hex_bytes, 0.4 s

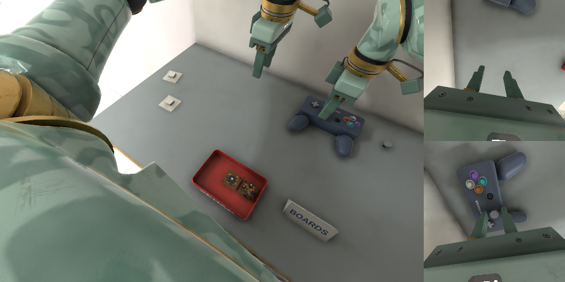R 294 347 309, -1 100 0, -59 -1 -81, 30. L 130 293 405, 0 100 1, -59 1 -81, 43. Base. Head 42 58. Camera 397, 0 85 53, 100 0 0

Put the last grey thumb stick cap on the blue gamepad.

8237F876E800800800B938008008008008008009BD800800800800800
